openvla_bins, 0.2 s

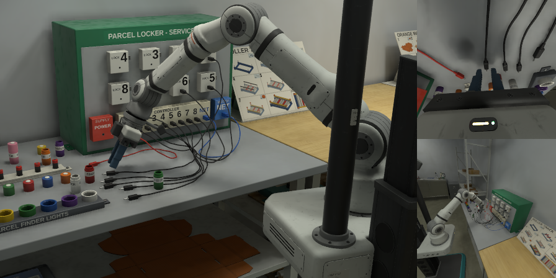R -277 67 1562, -45 88 14, 33 31 -89, 21. Base. Camera 618, 2 -95 -33

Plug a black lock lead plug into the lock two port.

126 139 131 128 132 129 48 128 128 128
